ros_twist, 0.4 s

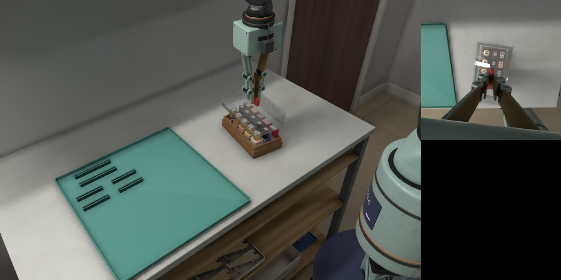R 533 -179 176, 0 0 -100, -81 -59 0, 11. Base. Camera 528 831 827, 11 -76 -64, -99 -13 -2

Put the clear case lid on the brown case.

twist: {linear: {x: -0.001, y: 0.000, z: -0.032}, angular: {x: 0.00, y: 0.00, z: 0.00}}
gripper: {position: 0.008}
cmd_vel: {linear: {x: 0.000, y: 0.000}, angular: {z: 0.000}}
